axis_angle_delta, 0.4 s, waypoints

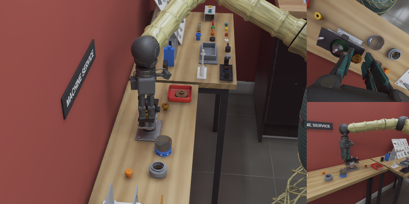R 721 28 133, 0 -2 -100, -16 99 -2, 33. Camera 585 1256 1002, 8 -83 -56, -100 -9 -1

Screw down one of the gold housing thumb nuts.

position: 0.0 0.0 0.0; rotation: -0.06 0.21 -0.98 1.5; gripper: 2.0
